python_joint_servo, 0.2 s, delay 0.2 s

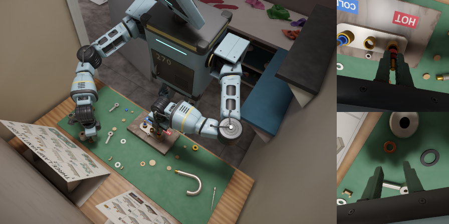R joints 82 23 -87 68 75 -79 85, 550 -161 59, 0 1 -100, -64 -77 -1, 36. L joints 88 35 -95 121 73 -85 87, 345 114 122, 0 0 -100, 1 100 0, 11. Torso joints 498. Base. Camera 805 412 1058, -51 -28 -81, -57 82 7
right.servo_j([1.436, 0.409, -1.512, 1.193, 1.302, -1.372, 1.489])
right.gripper.move(0.036)
left.servo_j([1.538, 0.605, -1.661, 2.108, 1.276, -1.482, 1.518])
left.gripper.move(0.011)
torso.move(0.498)
base.move(0.000, 0.000, 0.000)

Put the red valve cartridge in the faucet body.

right.servo_j([1.413, 0.368, -1.497, 1.023, 1.305, -1.333, 1.410])
left.servo_j([1.537, 0.606, -1.662, 2.106, 1.276, -1.481, 1.516])
left.gripper.move(0.000)
